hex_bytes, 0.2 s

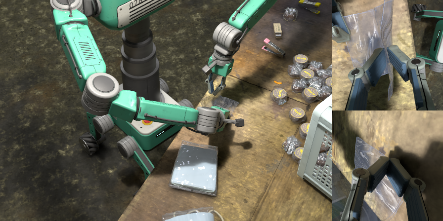R 170 1449 1259, 37 68 63, -34 73 -59, 0. L 128 1385 1328, -19 96 -20, -86 -7 50, 3. Base. Camera 1464, -2 74 67, 100 3 0

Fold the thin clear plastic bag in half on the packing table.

800800800800800800FFF80477B80163A80A786FFF800800800
